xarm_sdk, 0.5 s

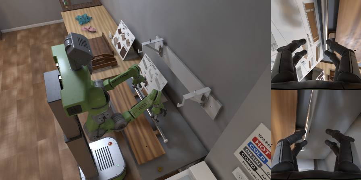R 521 -156 928, 18 -10 -98, 94 32 14, 54, tips 19 -35 147, 18 35 146, -18 35 147, -18 -35 147. L 507 173 974, 32 18 -93, -94 19 -29, 53, tips 19 35 146, 18 -35 146, -18 -35 147, -18 35 147. Base. Camera 18 -852 2144, 27 62 -74, 92 -39 0
right.set_servo_cartesian([520.7, -155.8, 928.0, 171.7, 8.7, 107.4])
right.set_gripper_position(362)
right.move_thumb(18.5, -35.0, 146.8)
right.move_index(18.4, 34.7, 146.4)
right.move_middle(-18.4, 34.8, 146.5)
right.move_ring(-18.4, -34.6, 146.7)
left.set_servo_cartesian([507.1, 173.1, 973.9, -162.8, 13.6, -97.5])
left.set_gripper_position(360)
left.move_thumb(18.7, 34.8, 146.4)
left.move_index(18.4, -34.6, 146.3)
left.move_middle(-18.4, -34.9, 146.6)
left.move_ring(-18.4, 34.9, 146.5)
base.move(0.0, 0.0, 0.0)

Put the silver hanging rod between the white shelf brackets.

right.set_servo_cartesian([498.2, -145.2, 885.5, 174.0, 0.1, 89.7])
right.set_gripper_position(364)
right.move_thumb(18.5, -35.3, 147.0)
right.move_index(18.4, 35.0, 147.2)
right.move_middle(-18.4, 35.3, 147.1)
right.move_ring(-18.4, -34.9, 146.8)
left.set_servo_cartesian([495.9, 142.1, 888.1, -174.4, 0.1, -90.7])
left.set_gripper_position(358)
left.move_thumb(18.7, 35.6, 146.4)
left.move_index(18.4, -34.7, 146.2)
left.move_middle(-18.4, -35.0, 145.9)
left.move_ring(-18.4, 34.7, 146.0)
base.move(-0.2, 0.0, 0.0)
